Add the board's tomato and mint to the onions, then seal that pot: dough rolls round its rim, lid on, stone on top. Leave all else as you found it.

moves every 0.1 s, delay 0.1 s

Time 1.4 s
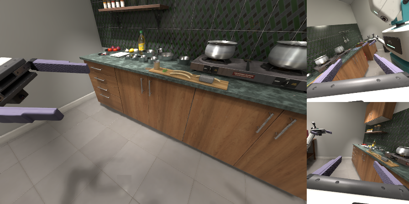C536 R584547279439507579579499561128e596601188 L456527297600507504503524403128e385588258 E504536

hold
R500498500 L500498500
R500494500e500494500 L500494500e500494500
R500489500e499489500 L500489500e500489499
R500485500e499484500 L500485500e501484499
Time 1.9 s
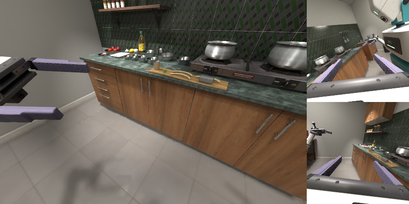C536 R584547279439507579579499561128e597602188 L456527297600507504503524403128e385589258 E504536

R500480500e501480500 L500480500e500480501
R500475500e504477501 L500475500e499476502
R500474500e504477501 L500474500e498476502
R500478500e501479500 L500478500e499478501
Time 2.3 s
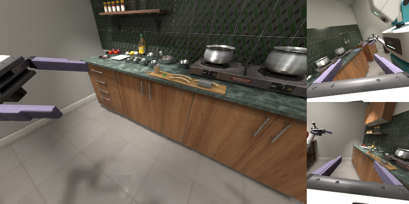C536 R584546279439507579579500561128e597602188 L456526297600507504503524403128e385588258 E504536

R500480500e499480500 L500480500e500480500
R500480500e499480500 L500480500e500480500
R500480500e500480500 L500480500e500480500
R500481500e499481500 L500481500e500481500
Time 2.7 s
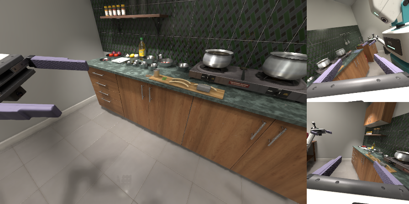C536 R584545279439507579579499561128e598601188 L456526297600507504503524403128e385588259 E504536

R500482500e498481500 L500482500e501482499
R500481500e499480500 L500481500e501481499
R500479500e500480500 L500479500e500480500
R500479500e500480500 L500479500e500479500
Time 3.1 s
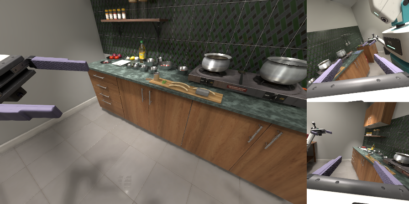C536 R584546279439507579579500561128e598600188 L456526297600507504503524403128e385587258 E504536

R500480500e499480500 L500480500e500480500
R500480500e500480500 L500480500e500480500
R500481500e500480500 L500481500e500481500
R500480500e500480500 L500480500e500480500
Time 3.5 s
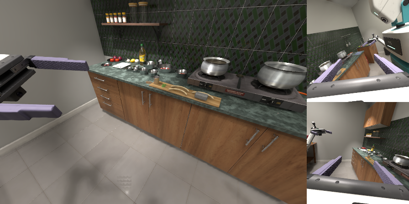C536 R584546279439507579579499561128e598600188 L456526297600507504503524403128e385587258 E504536

R500480500e499480500 L500480500e500480499
R500481500e499480500 L500481500e500480499
R500484500e497482499 L500483500e501483498
R500488500e495484498 L500487500e502486497
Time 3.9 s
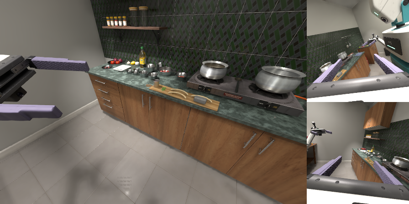C536 R584546279439507579579499561128e597601188 L456526297600507504503524403128e385587258 E504536

R500493500e497491499 L500493500e502492498
hold
hold
hold
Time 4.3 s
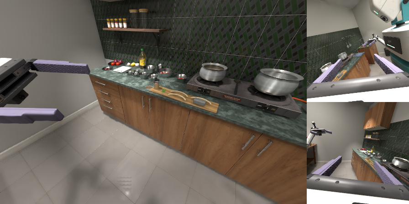C536 R584548279439507579579500561128e596601188 L456528297600507505503524403128e385588257 E504536

hold
hold
B501500498
B505500492
B511500482
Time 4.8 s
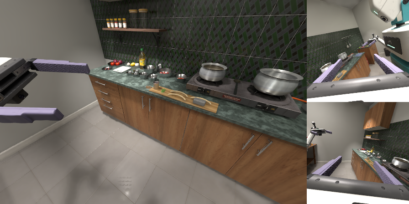C536 R584547279439507579579499561128e596601188 L456527297600507504503524403128e385588257 E504536

B517500472
R501500501 L501501502 B523499463
B528499454
L501500501 B532498446
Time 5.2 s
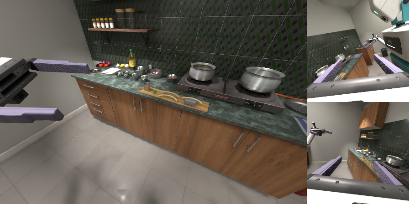C536 R584547278439507579579499561128e596601188 L456527298600507505503524403128e384588254 E504536

B536498440
R501500500 B540498434
B543497429
L501500501 B545497425
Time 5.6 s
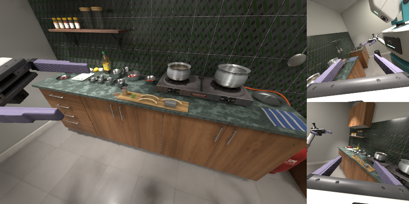C536 R584547278439507579579499561128e597601188 L456527298600507504503524403128e384588252 E504536

B547496422
B548496421
B547496421
B546497422
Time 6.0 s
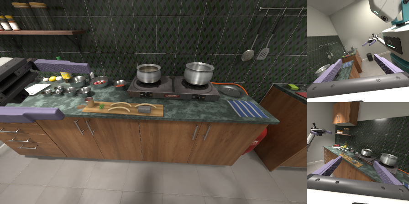C536 R584547278439507579579499561128e597601188 L456527298600507504502524403128e384588252 E504536

R500500499 B545497425
L500499500500500500500 B543497429
L500500500 B540498434
B536498440
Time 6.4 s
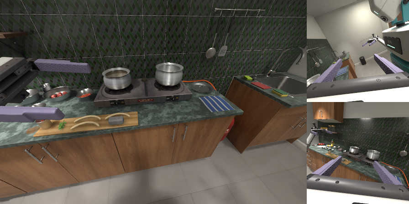C536 R584547278439507579579500561128e596601187 L456527298600507504502524403128e385588258 E504536

B531498447
B527499455
L500499499 B522499464
B516500473
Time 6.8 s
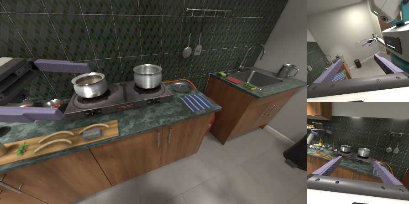C536 R584547278439507579579500561128e596601188 L456527298600507504502524403128e385588255 E504536

R499500500 B510500482
L499499498 B505500492
R499499500 B505500503
B513500515
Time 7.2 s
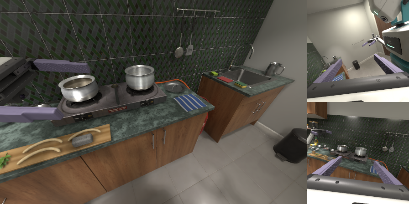C536 R584547278439507579579500561128e596601187 L456527297600507504502524403128e385588258 E504536

L499501501 B524501528
B534501540
R499501503 L499501502 B543502550
B551503558
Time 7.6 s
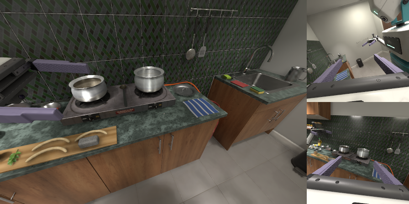C536 R584547279439507579579499561128e596601188 L456527297600507504503524403128e385588258 E504536

B558503565
R499500502 L499501502 B562504571
B564504574
B564505575
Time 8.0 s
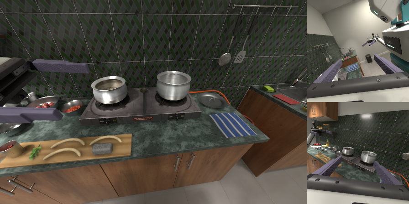C536 R584547279439507579579500561128e595601181 L455527297600507504503524403128e386588257 E504536

L499500499500499500500 B563505574
B560504571
B556503565
B550503558
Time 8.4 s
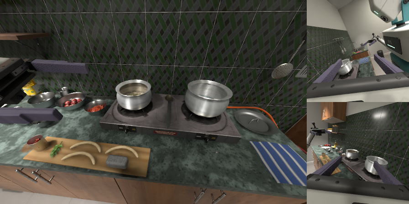C536 R584547279439507579579500561128e596601182 L455527297600507505504524403128e386588256 E504536

B542502549
B533501539
L501499499 B523501527
R501500497 L501499499500501500500 B512500515
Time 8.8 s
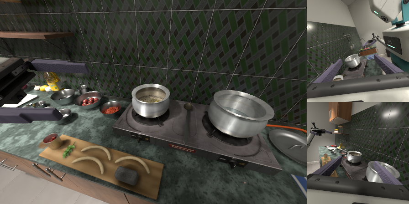C536 R584547279439507579579500561128e596601185 L455527297600507505503524403128e386588257 E504536

R501499497 L501500499
hold
hold
hold
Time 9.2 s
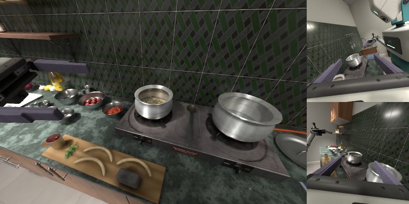C536 R584547279439507579579499561128e596601188 L456527298600507504503524403128e385588258 E504536

L499500501
hold
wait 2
E507502
E528506
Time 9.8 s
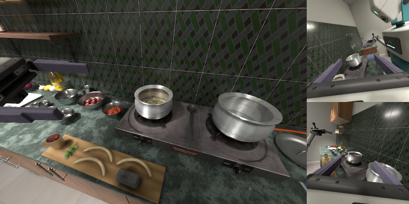C536 R584547279439507579579499561128e596601188 L456527298600507504503523403128e385588258 E504536

E554512
E570516
E565515
E542510
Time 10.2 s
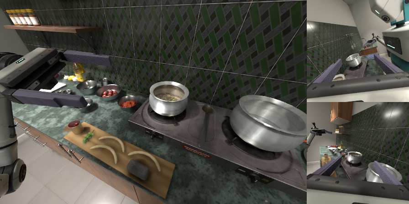C538 R592546262455507589589499546128e588600171 L470526304599507486485523404128e393587277 E515538

hold
hold
hold
hold
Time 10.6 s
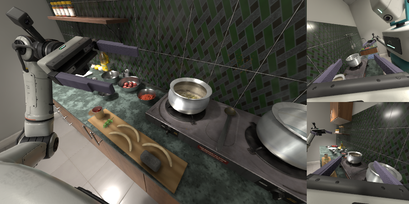C540 R597545248468507594595499532128e580599159 L481525307596507472471523407128e402586292 E523540

hold
hold
L492506506500497500472
L483512513500492500500
L472520520500487500500
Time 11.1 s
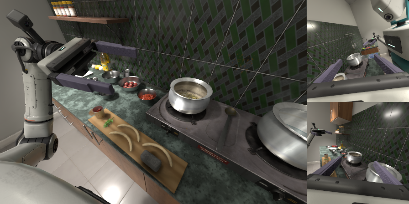C540 R597545248468507594595500532128e579599158 L479527309597507476475523406128e401587291 E523540

L463528526500483501500
L457534531499479503500
L455538532498477504500
L454541531497476505500
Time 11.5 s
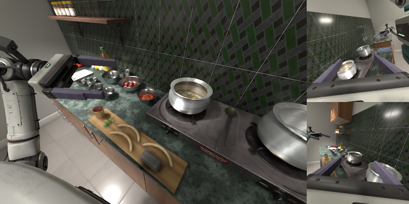C540 R597545248468507594595499532128e580599158 L463540321600509504501522403128e398594277 E523540

L453542531496476505500
L452544530495476506500
L453546529495476506500e507513471
L454547527493476506500
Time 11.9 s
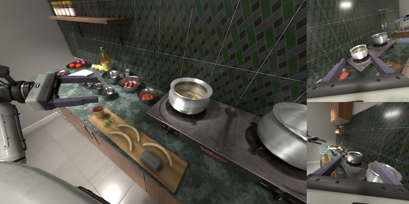C540 R597545248468507594595499532128e580599158 L442559334591517538535518408100e398601262 E523540

L455548525492475505500
L456550523491475505500
L457553522489475505500
L460555522488475504500e514508481
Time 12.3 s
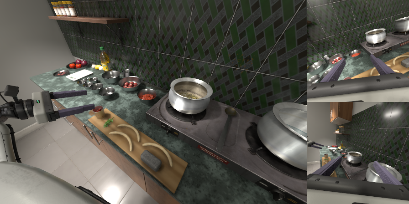C540 R597545248468507594595499532128e580599158 L422581345570530565566511425100e402606249 E523540

L464555521487475503500e517508486
L473551520488478502500e515507491
L483545519489482502500e513506497
L493533517492489501500
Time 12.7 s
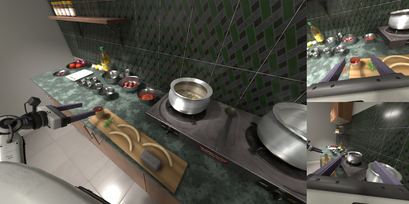C540 R597545248468507594595499532128e579599158 L408604354543545578587502451100e408609243 E523540

L499521514496495500500
L501510508
hold
hold
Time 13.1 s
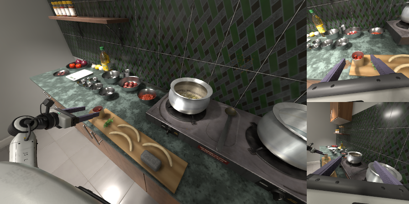C540 R597545248468507594595499532128e579599158 L407612359537550578590500457100e410610244 E523540

hold
L503505505
L506512512
L508518520
L510522524
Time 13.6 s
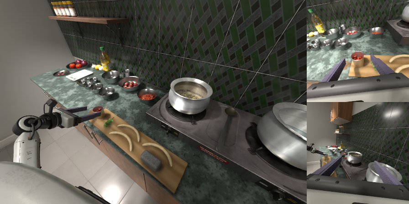C540 R597545248468507594595499532128e579599158 L408614361537550578590500457100e411611246 E523540

L510521522
L509517518
L507513514e509502510
L504510510
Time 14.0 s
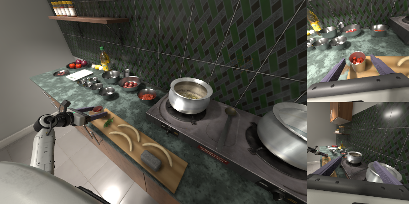C540 R597545248468507594595499532128e579599158 L413623371538550578590500457100e414611251 E523540

L504507507
L502505505
hold
L500500501
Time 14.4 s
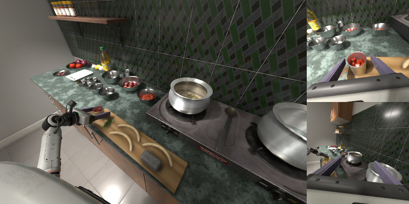C540 R597545248468507594595499532128e579599158 L414627374537550578590500457100e416611254 E523540

L500499500500499501460
L500500500500499500460
L500500500500500500460
L500500500
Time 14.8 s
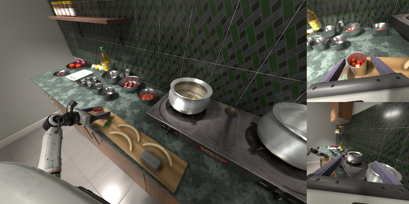C540 R597545248468507594595499532128e579599158 L414627375536550579591500458100e416612254 E523540

L500500500500500500475
hold
hold
hold
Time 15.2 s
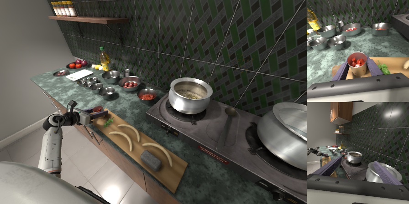C540 R597545248468507594595499532128e579599158 L414627375537550579591500458060e416612254 E523540

hold
hold
hold
hold
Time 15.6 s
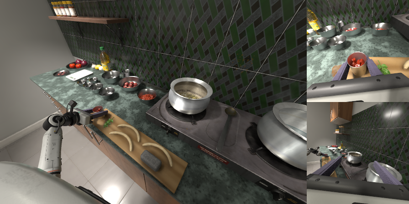C540 R597545248468507594595499532128e579599158 L414627375537550579591500458057e416612254 E523540

L500491500
L502481500500501500500
L511472501501502501500
L523467501502504503500
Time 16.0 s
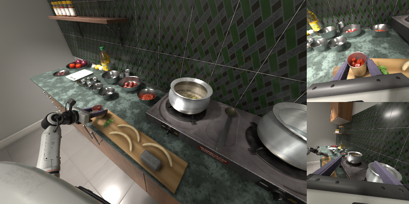C540 R597545248468507594595499532128e579599158 L414623375537550578590500457057e415611255 E523540

L537464503503507505500e502499512
L549464504504510506500e505499516
L555465504505511506500e506498519
L557466504505511506500e507496521
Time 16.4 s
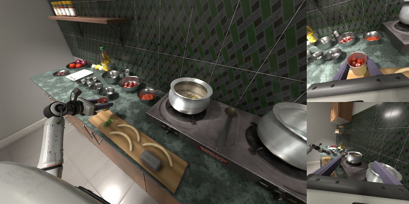C540 R597545248468507594595500532128e580599158 L430608376541549577586508449057e416610260 E523540

L558466504506511505500e508495524
L558468504506511505500e510494526
L559469504505511505500e512492529
L559469504506511506500e515490531
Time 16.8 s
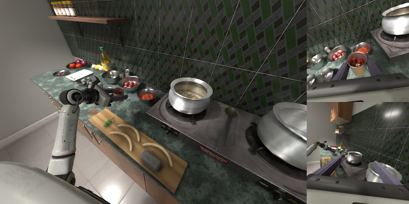C540 R597545248468507594595499532128e580599158 L455593378549547573575520437057e419608270 E523540

L559470504506510505500e518489531
L560472504506510505500e521487531
L560472504506510505500e523485531
L560472504506511505500e526483530
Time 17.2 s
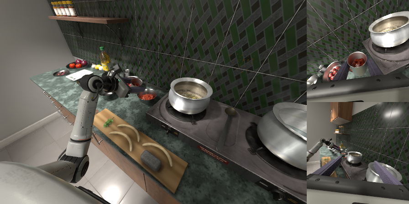C540 R597545248468507595595499532128e580599158 L485579380557546569560534428057e430602287 E523540

L561473504507511505500e528481528
L562474504507511505500e529479525
L561475504507510504500e530478523
L561476504507511504500e532476520
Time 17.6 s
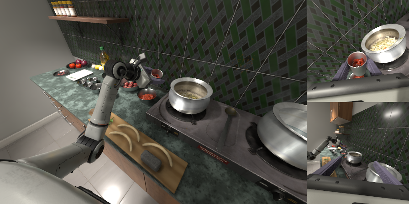C540 R597545248468507595595499532128e579599158 L509569382563545564547544423057e440595297 E523540

L563477504508511504500e532475518
L563480504508511505500e532473515
L560486503509512505500e530475511
L555491503509512504500
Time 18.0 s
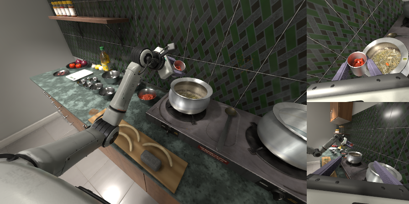C540 R597545248468507595595499532128e579599158 L536559383569543558530556423057e454583305 E523540

L538501502506508502500
L521508501503505501500
L508508501502503500500
L502503501
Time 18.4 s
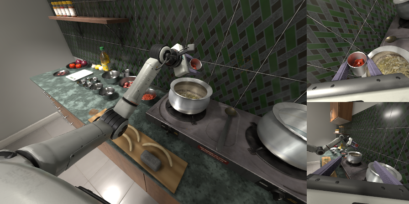C540 R597545248468507594595499532128e579599158 L554559384575541552517565425057e461577307 E523540

hold
hold
hold
hold
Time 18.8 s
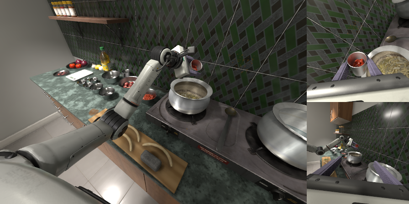C540 R597545248468507594595500532128e579599158 L554559384575541552517565426057e461577307 E523540

L499500501503501501500
L499501501507503503500
L499501501511505506500
L500501501516507508500
